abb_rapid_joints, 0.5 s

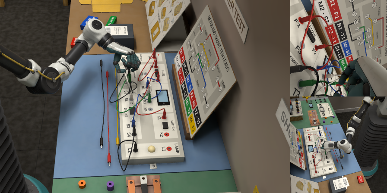R joints 19 26 72 -36 -99 49, 372 -575 106, -52 -35 -78, 30 -93 22, 9, tips 17 30 106, 18 64 108, 6 44 75, -10 41 66, -21 39 59. Torso joints 462. Base. Camera -770 -922 1131, 70 17 -69, 27 -96 3
MoveAbsJ [19.3,25.9,72.3,-36.4,-98.5,48.8], vmax, fine, tool0;
g_MoveTo 8.8;
Set_thumb [17.5,30.1,106.4];
Set_index [17.7,64.0,107.8];
Set_middle [6.3,43.8,74.5];
Set_ring [-10.1,40.7,65.7];
Set_little [-21.2,38.7,59.1];
Set_torso [461.8];
Set_base [0.0,0.0,0.0];

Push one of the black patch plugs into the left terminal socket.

MoveAbsJ [12.4,26.2,93.6,-25.6,-99.1,58.9], vmax, fine, tool0;
g_MoveTo 9.0;
Set_thumb [17.4,30.2,106.3];
Set_index [17.2,64.0,107.7];
Set_middle [6.3,44.0,74.8];
Set_ring [-10.2,39.8,65.9];
Set_little [-21.1,39.0,58.8];
Set_base [-0.1,0.0,0.0];
